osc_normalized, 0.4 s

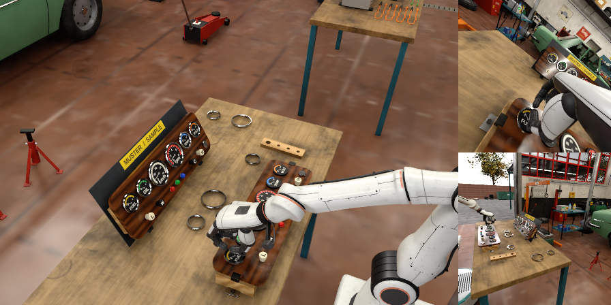R 516 63 78, 9 0 -100, 100 1 9, 0, tips 25 53 155, 27 79 156, 9 64 89, -15 61 79, -31 60 72. Base. Camera 210 843 1114, 29 -72 -62, -92 -40 3

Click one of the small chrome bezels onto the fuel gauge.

[-0.137, 0.002, -0.012, -0.005, 0.128, -0.001, 0.71, -0.007, -0.098, 0.010, -0.017, 0.099, 0.004, 0.000, -0.015, 0.083, 0.001, -0.020, 0.068, -0.001, -0.017, 0.057, 0.000, 0.000, 0.000]
